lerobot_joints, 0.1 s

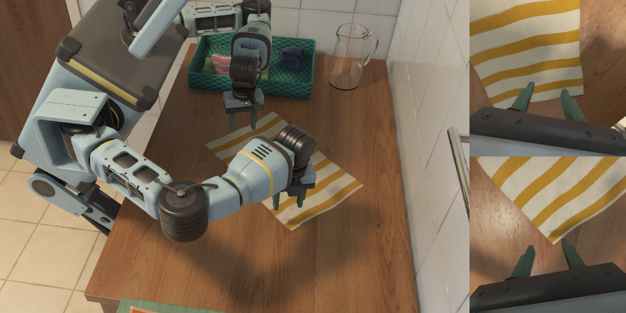R joints 124 38 -90 93 -89 91 -54, 563 -198 79, -1 0 -100, 94 33 -1, 52. L joints 124 29 -89 122 91 -91 23, 400 79 81, 0 0 -100, -94 -35 0, 52. Torso joints 298. Base. Camera 569 -1006 1021, -13 71 -70, 98 18 0
{"right_j1.pos": 124.5, "right_j2.pos": 37.7, "right_j3.pos": -89.9, "right_j4.pos": 92.6, "right_j5.pos": -89.3, "right_j6.pos": 90.6, "right_j7.pos": -54.4, "right_grip.pos": 47, "left_j1.pos": 124.2, "left_j2.pos": 29.2, "left_j3.pos": -89.1, "left_j4.pos": 122.4, "left_j5.pos": 90.7, "left_j6.pos": -90.6, "left_j7.pos": 23.5, "left_grip.pos": 47, "t1.pos": 298.3, "forward.pos": 0.0, "left.pos": 0.0, "turn_left.pos": 0.0}

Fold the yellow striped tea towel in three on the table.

{"right_j1.pos": 125.6, "right_j2.pos": 38.1, "right_j3.pos": -89.5, "right_j4.pos": 95.7, "right_j5.pos": -88.3, "right_j6.pos": 91.4, "right_j7.pos": -35.1, "right_grip.pos": 55, "left_j1.pos": 125.3, "left_j2.pos": 28.7, "left_j3.pos": -88.3, "left_j4.pos": 110.4, "left_j5.pos": 91.9, "left_j6.pos": -91.7, "left_j7.pos": -4.9, "left_grip.pos": 54, "t1.pos": 297.3, "forward.pos": 0.1, "left.pos": 0.0, "turn_left.pos": 0.0}
